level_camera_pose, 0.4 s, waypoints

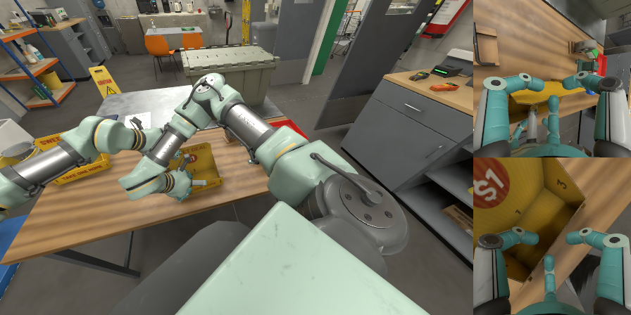R -160 519 339, 31 81 50, 52 29 -80, 43, tips 0 -31 132, 27 16 133, -25 9 132. L -227 403 434, 34 71 62, 33 -71 62, 27, tips 0 26 130, 19 -11 129, -16 -6 126. Base. Head -45 47. Camera 1405, 0 73 68, 100 0 0
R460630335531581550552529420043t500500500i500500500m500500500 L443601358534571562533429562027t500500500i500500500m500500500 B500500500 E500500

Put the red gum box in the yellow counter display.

R460618329528583548555527421046m497504501 L441591356533571562534429562048t500504503i507496504m485487508
